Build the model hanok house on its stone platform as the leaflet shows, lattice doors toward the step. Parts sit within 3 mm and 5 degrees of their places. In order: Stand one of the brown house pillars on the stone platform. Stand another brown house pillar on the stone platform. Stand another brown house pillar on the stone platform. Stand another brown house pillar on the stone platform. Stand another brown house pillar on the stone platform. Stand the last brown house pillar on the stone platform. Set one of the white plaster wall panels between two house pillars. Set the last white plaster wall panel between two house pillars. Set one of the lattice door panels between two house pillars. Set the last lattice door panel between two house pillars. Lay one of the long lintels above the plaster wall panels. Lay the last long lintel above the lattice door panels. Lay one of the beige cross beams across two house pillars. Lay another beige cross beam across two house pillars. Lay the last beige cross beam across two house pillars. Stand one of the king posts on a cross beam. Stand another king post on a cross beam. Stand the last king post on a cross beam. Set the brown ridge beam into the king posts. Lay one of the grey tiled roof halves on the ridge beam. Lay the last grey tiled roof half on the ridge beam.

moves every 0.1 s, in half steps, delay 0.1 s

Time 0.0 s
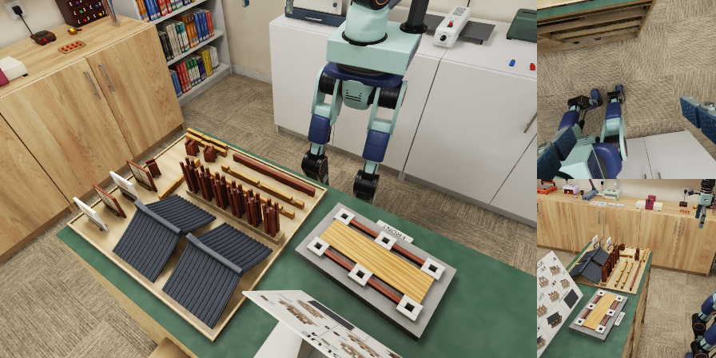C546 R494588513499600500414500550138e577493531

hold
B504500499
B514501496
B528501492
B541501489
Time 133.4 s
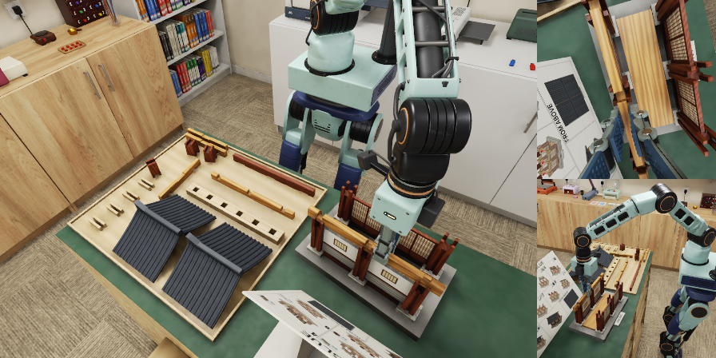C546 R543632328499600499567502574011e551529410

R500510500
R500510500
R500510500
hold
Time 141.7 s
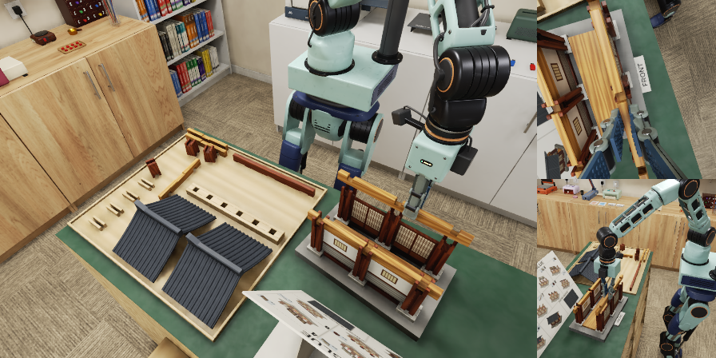C546 R562627348499600499567501574011e559515426

R502508499
R502508499
R499510498
R500510500
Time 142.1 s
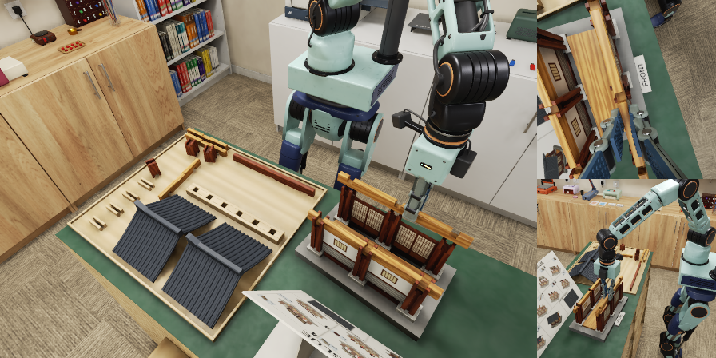C546 R562628348499600499567501574011e559515425

R500510500
R500510500
R500510500
R500510500
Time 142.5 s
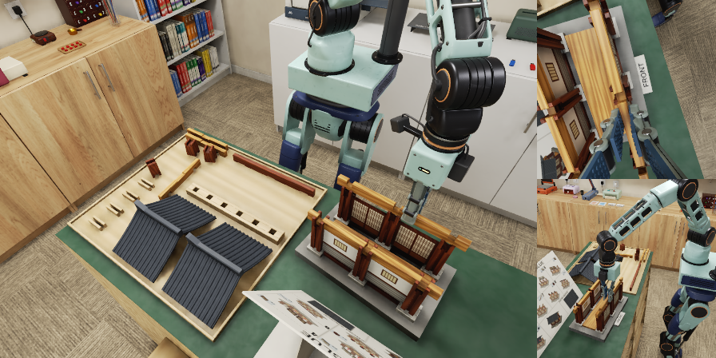C546 R562631348499600499567501574011e559516424

R500510500
R500510500
R500510500
R500510500
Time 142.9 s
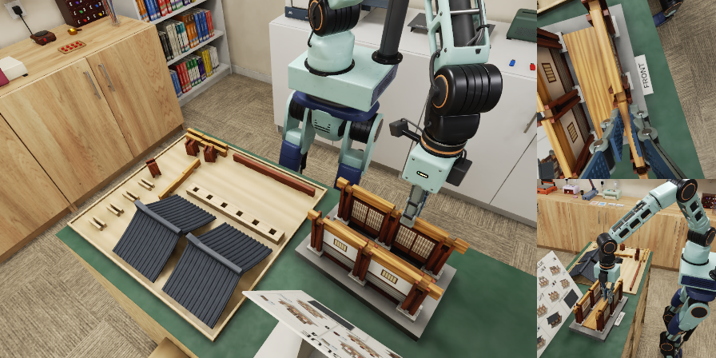C546 R562633348499600499567501574011e559517423

R500510500
R498510501
R498508501
hold
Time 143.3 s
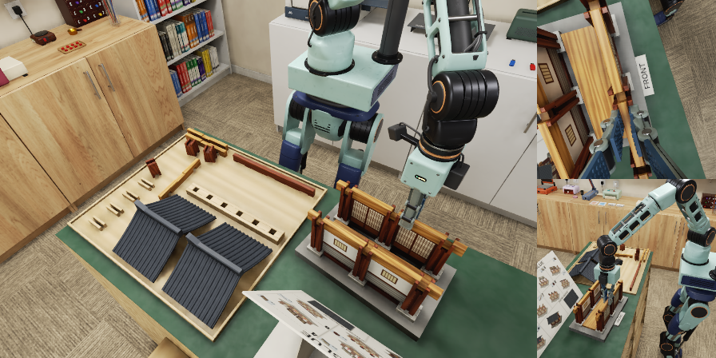C546 R562635348499600499567501574011e560518422

hold
R500502500500502500515
hold
hold
hold
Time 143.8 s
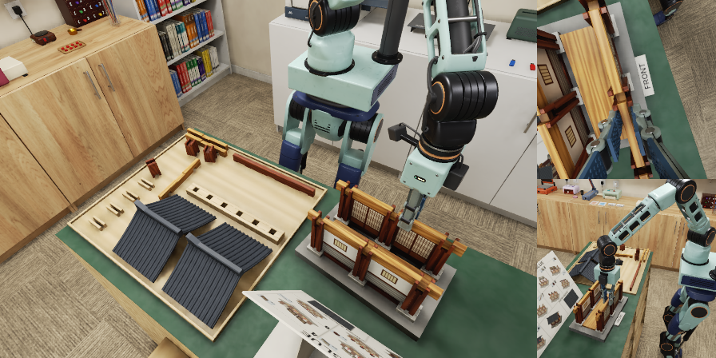C546 R562635348499600499568501573022e560518422

hold
hold
R500476500
R497456502500498500500
R486456508500492500503
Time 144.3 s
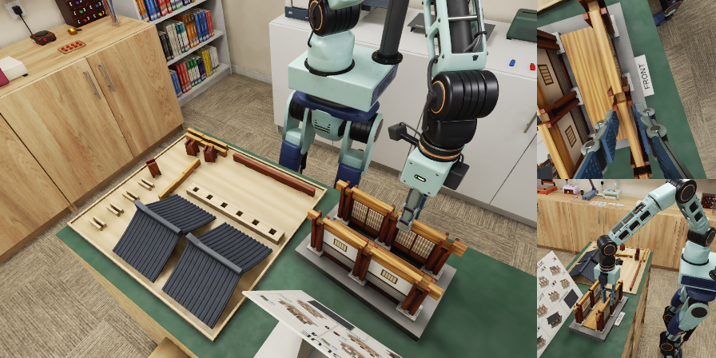C546 R562634348499600499568501573026e559517423

R472472513500486500503
R454484522500478500500
R440488530500470500500
R424492539500466500500
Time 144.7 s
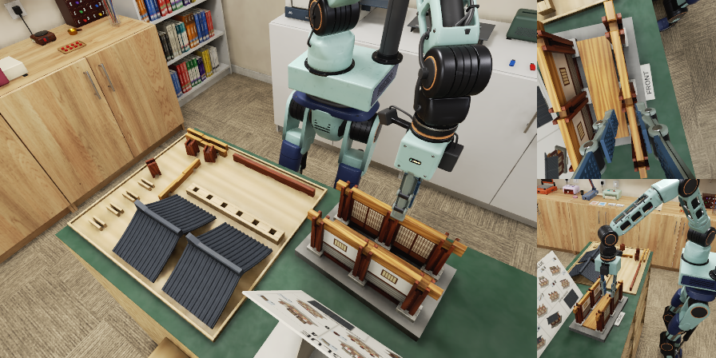C546 R556627351499600499560501580029e555513427

R411496544501464502500
R406500547501464502500
R404504549500464500500
R402508550500464500500
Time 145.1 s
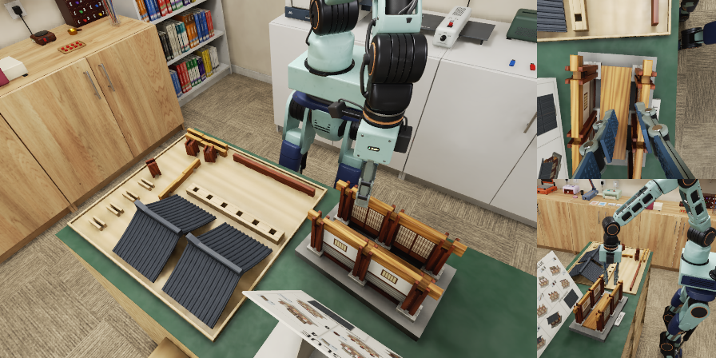C546 R537626360499600499537502593029e546507433

R401508548501466502500
R403510547501466502500
R404512549501468502500
R403514547501468502500
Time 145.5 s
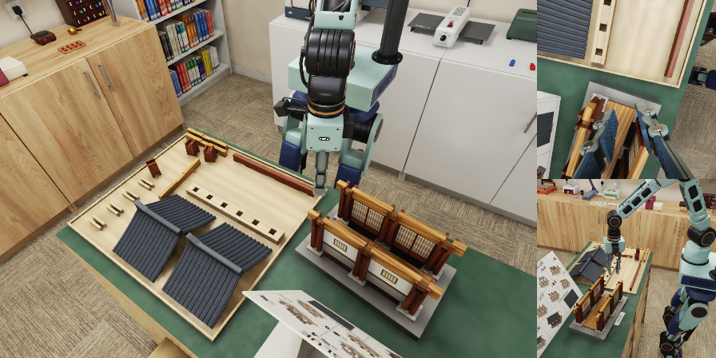C546 R516628370499600499511502599029e536504438

R403514547501468502500
R403516547501468502500
R404518549500468500500
R404518549500468500500
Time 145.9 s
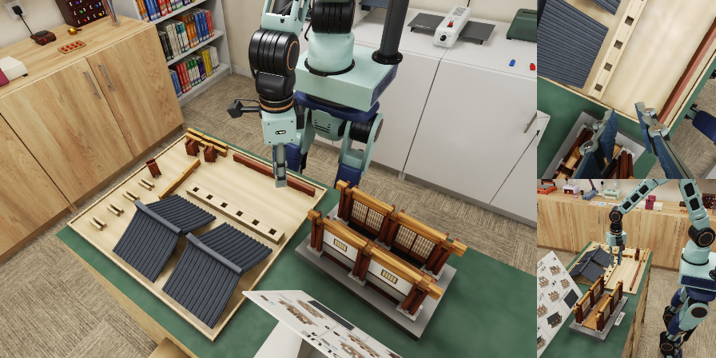C546 R494631381499600499487501599029e527504440

R405518546501468502500
R403520547501468502500
R403522547501468502500
R405524546498468501500
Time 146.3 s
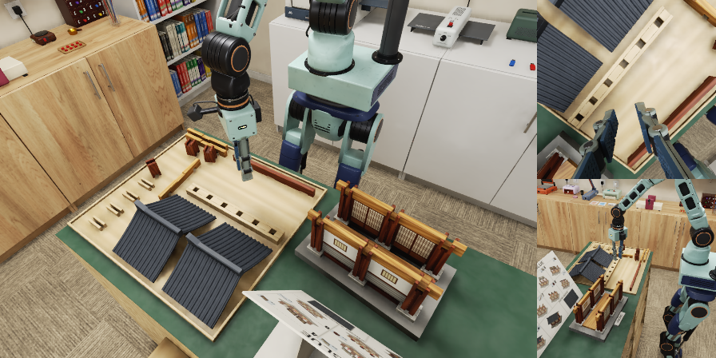C546 R473635391499600499464500593029e515506441

R407524546498466501500
R406526547501466502500
R405528546501466502500
R406532545500464503500
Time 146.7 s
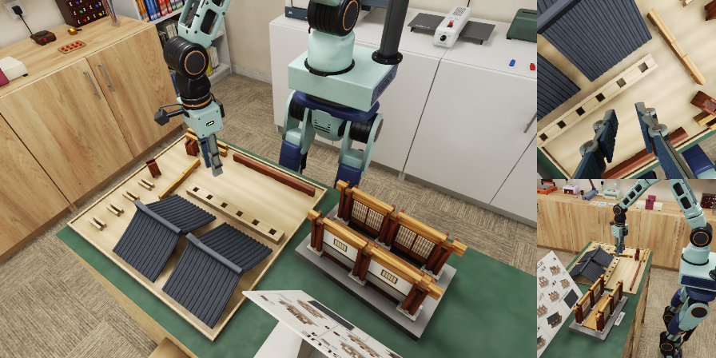C546 R452641402499600499442500581029e502511443

R411534544498464501500
R420534539498464501500
R431536534500466503500
R451536524500476503500
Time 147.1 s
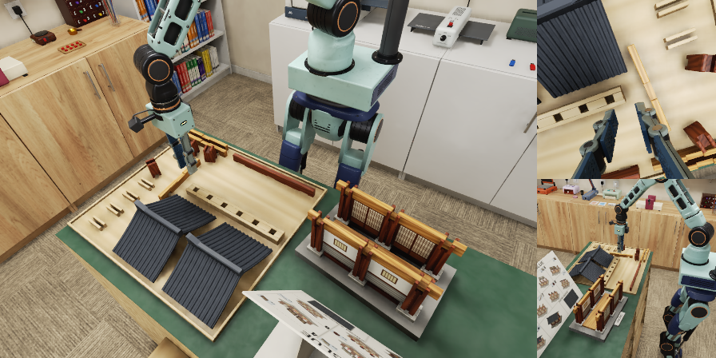C546 R433648411500600499422500563029e487518446

R469534515498486501500
R485520506
R496506501501498502500
hold
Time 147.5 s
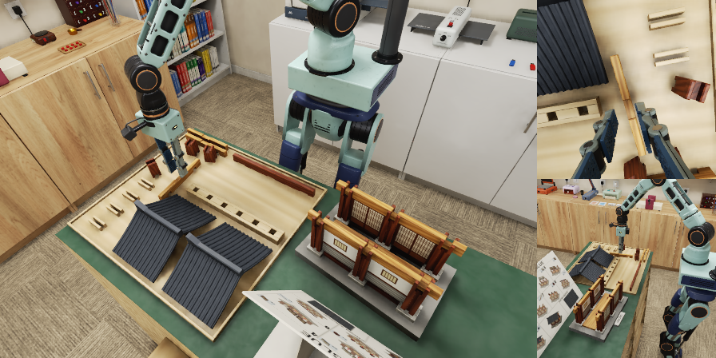C546 R425655415499600499415500552029e480524448

hold
R500512503
R499524506501500502500
R499532506
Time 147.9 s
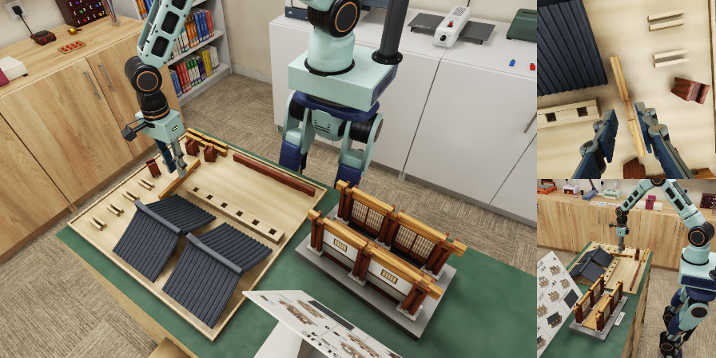C546 R425655415499600500414499552029e480524447

R500532503
R500528503
R500522500
R499510498
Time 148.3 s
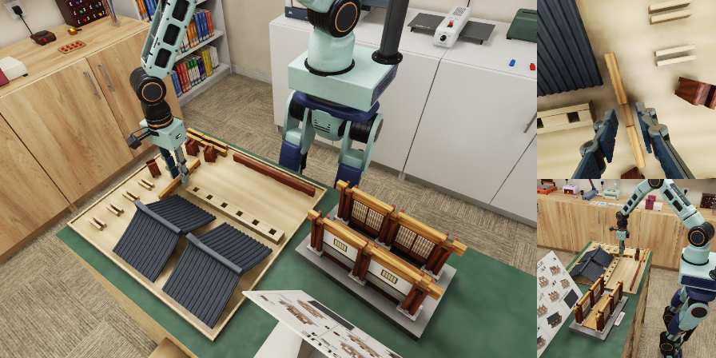C546 R425662416498600500414498552029e478528445

hold
R501500502
R501500502500500500471
R500500500
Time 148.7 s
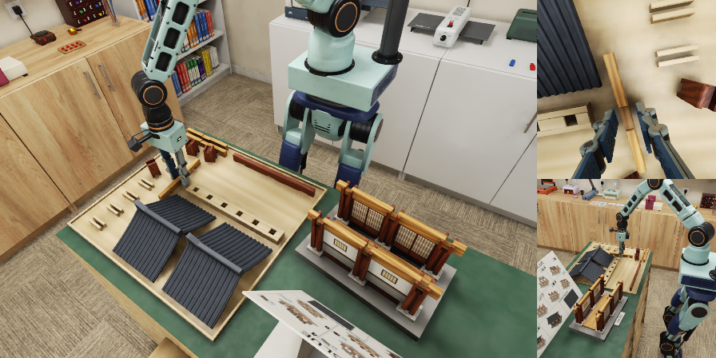C546 R425664416498600500414498552029e477529445

hold
hold
hold
hold
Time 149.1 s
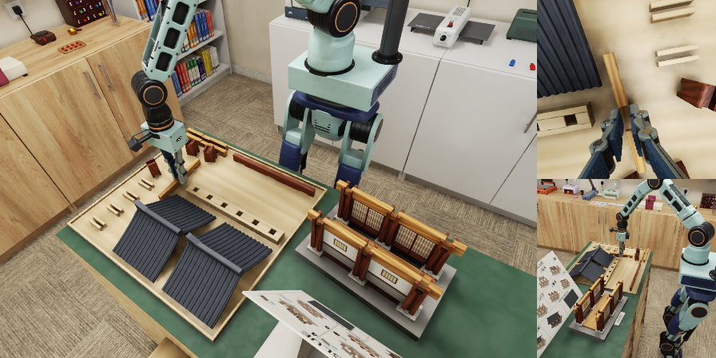C546 R425664416498600500414498552012e477529445

hold
hold
hold
hold
R500472500
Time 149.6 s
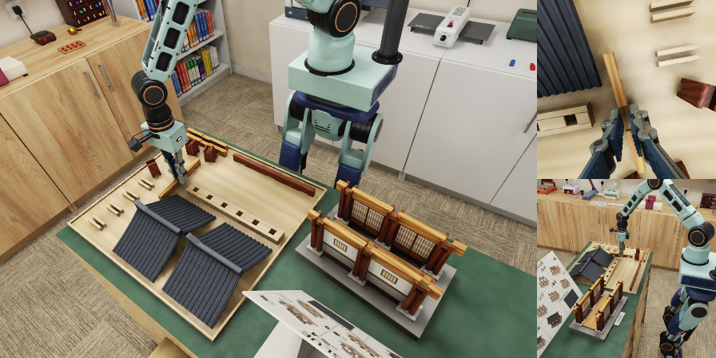C546 R425664416498600500414498552011e477529445

R502446499
R505434496
R514442492
R533450478
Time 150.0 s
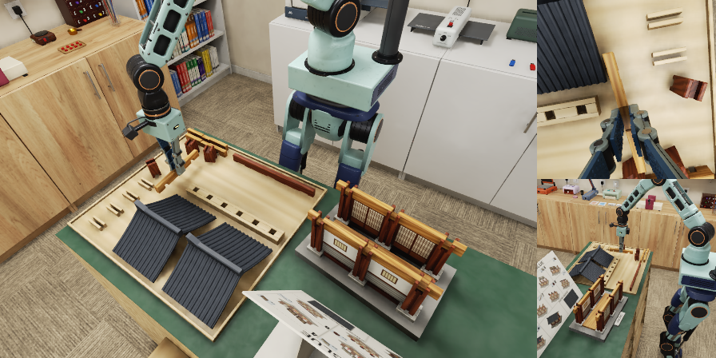C546 R425653415498600500414498552011e481523447

R557456463502502499500
R576460451502504499500
R586464444502504499500
R588468445500504500500
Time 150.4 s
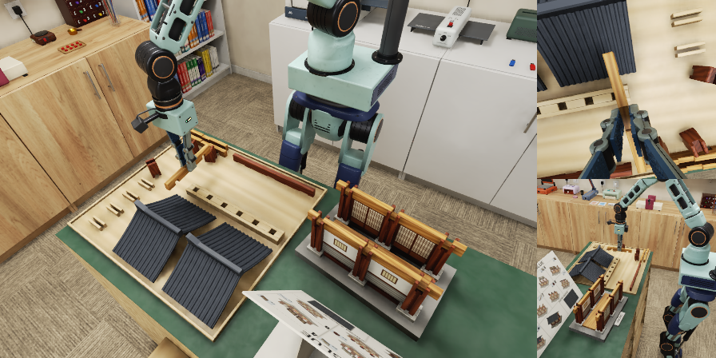C546 R439643407498600500415498553011e491515446

R590472443499504498500
R589474442500504497500
R590476441500504497500
R590476441
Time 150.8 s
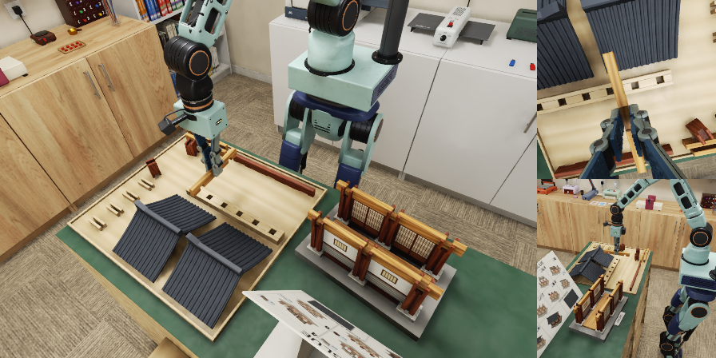C546 R459637394498600500417498556011e503510443

R592478442500504500500
R590478441
R590480441499502498500
R590482441499504498500
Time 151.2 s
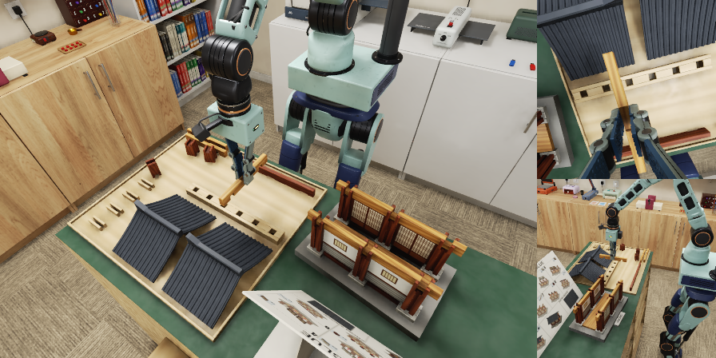C546 R479632381498600500419498558011e514507440

R590482441
R592482439500502500500
R592484439500504500500
R592486439499504498500
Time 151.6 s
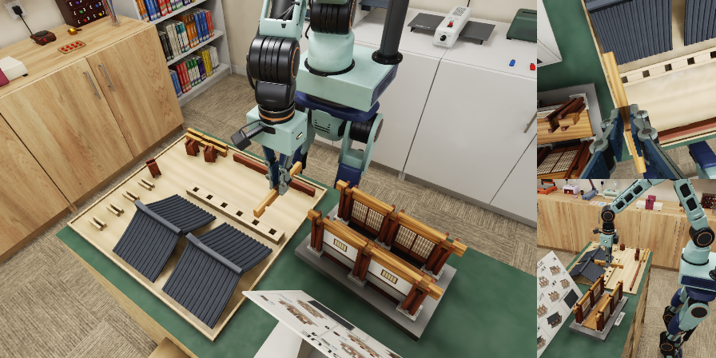C546 R499628368498600500420498560011e522507436

R590488441
R590488441499502498500
R592488439500504500500
R592490439500504500500
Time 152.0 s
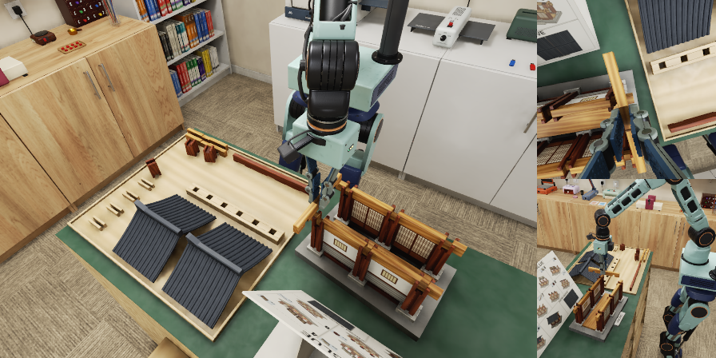C546 R519625355498600500422499562011e529509430

R592490439499504498500
R592492439499504498500
R594494438
R591498438497504500500
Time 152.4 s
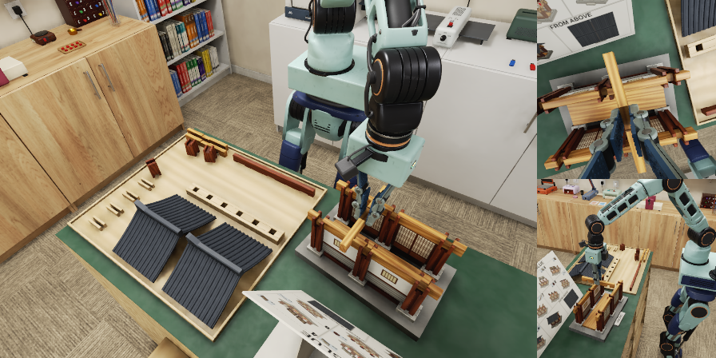C546 R539623342498600500424499564011e537515422

R591500438497504500500
R589504442499504498500
R584510445499504498500
R563520458499504498500
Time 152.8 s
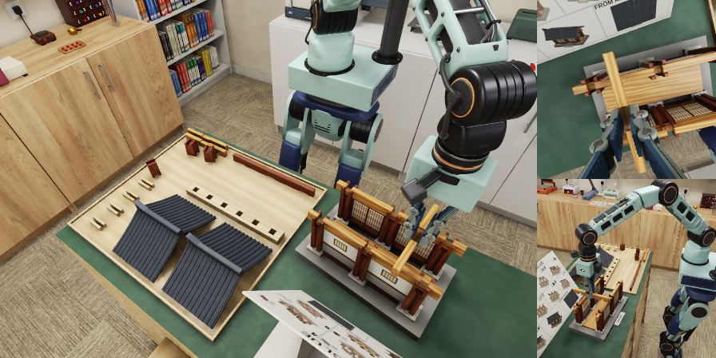C546 R559623329499600500426499567011e546525413

R541526472
R519518486
hold
hold
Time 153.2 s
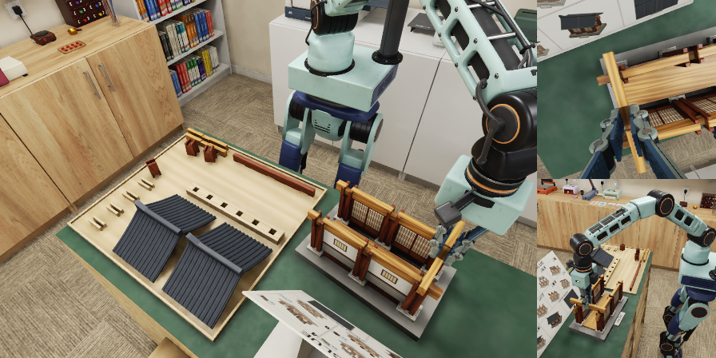C546 R567627324499600499426500568011e551534407

hold
hold
R498504501
R500508503500502500500
R500510503
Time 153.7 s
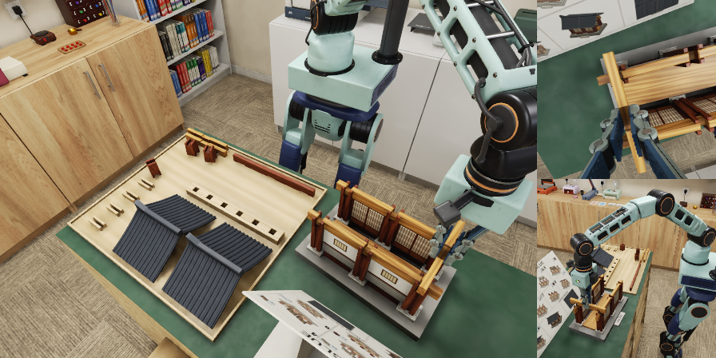C546 R567628324499600499426500568011e551533407

R500510500
R500510500
R500510500
R500508500
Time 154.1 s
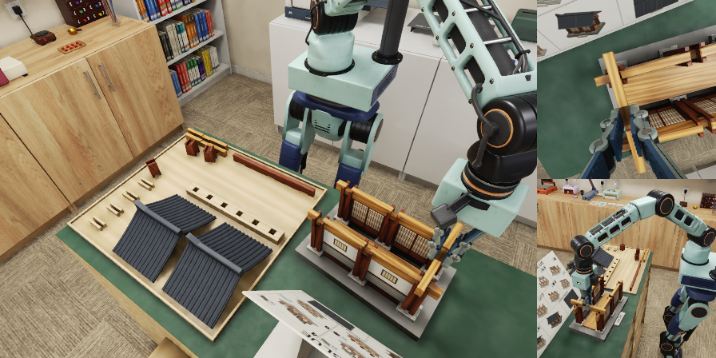C546 R567630324499600499427500568011e551534407

R500508500
R500510500
R500510500
R500508500
